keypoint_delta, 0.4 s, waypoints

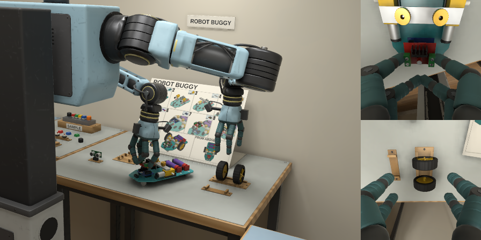R 172 404 1244, 0 100 0, 45 0 89, 80, tips 19 -48 131, 19 48 131, -19 48 131, -19 -48 131. L -104 462 1220, -15 98 -10, 60 1 -80, 38, tips 19 25 130, 19 -29 131, -19 -4 124, -19 5 125. Base. Camera 534, 1 25 97, 100 -4 0

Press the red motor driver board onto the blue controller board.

R500500500498500496502500505t500499500i500500500m500500500r500501500 L499506497491500512509500488t500463481i500555464m500528478r500471477 B500500500
